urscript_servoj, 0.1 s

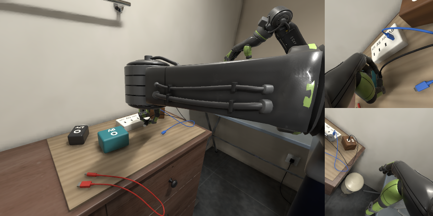R joints 70 67 -32 124 -105 103 -135, 413 -304 314, 0 0 -100, 100 0 0, 96, tips 15 -12 123, 21 106 124, 4 106 125, -13 107 122, -28 104 102. L joints 81 11 -96 73 -136 92 -103, 585 89 69, -10 33 -94, -96 -30 0, 5, tips 18 -33 106, 18 -61 108, 6 -45 62, -10 -43 56, -22 -41 50. Torso joints 403. Base. Camera 125 431 378, 67 -64 -38, -67 -74 5
servoj([1.2182, 1.1664, -0.5556, 2.1714, -1.8239, 1.8030, -2.3519]) # right
rq_move(0) # right
set_thumb([0.015, -0.012, 0.123]) # right
set_index([0.021, 0.106, 0.124]) # right
set_middle([0.004, 0.106, 0.125]) # right
set_ring([-0.013, 0.107, 0.122]) # right
set_little([-0.028, 0.104, 0.102]) # right
servoj([1.4167, 0.1865, -1.6769, 1.2747, -2.3717, 1.6104, -1.8047]) # left
rq_move(242) # left
set_thumb([0.018, -0.033, 0.106]) # left
set_index([0.018, -0.061, 0.108]) # left
set_middle([0.006, -0.045, 0.062]) # left
set_ring([-0.010, -0.043, 0.056]) # left
set_little([-0.022, -0.041, 0.050]) # left
set_torso([0.403])
set_base([0.000, 0.000, 0.0000])

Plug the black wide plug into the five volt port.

servoj([1.4088, 0.2770, -1.6261, 1.3309, -2.3738, 1.4754, -1.7956]) # left
rq_move(255) # left
set_thumb([0.020, -0.044, 0.101]) # left
set_index([0.020, -0.049, 0.101]) # left
set_ring([-0.010, -0.043, 0.055]) # left
set_little([-0.021, -0.041, 0.051]) # left
set_base([0.000, 0.000, -0.0002])
